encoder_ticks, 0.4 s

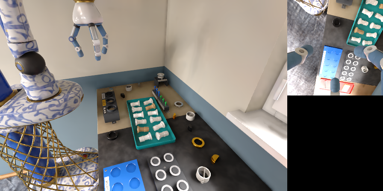R joints 28 4 -1 93 0 83 -20, 393 -190 1220, -1 0 -100, 99 -16 -1, 74, tips 0 -48 147, 38 22 147, -38 22 147. Torso joints 582. Base. Camera 498 -716 1354, 10 84 -53, 99 -14 -3
2368,2094,2032,3108,2044,2994,1815,74,0,-48,147,38,22,147,-38,22,147,582,0,0,2048

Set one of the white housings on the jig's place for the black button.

2307,2173,2027,3008,2050,3009,2301,44,0,-42,146,34,19,146,-34,19,146,582,0,0,2048
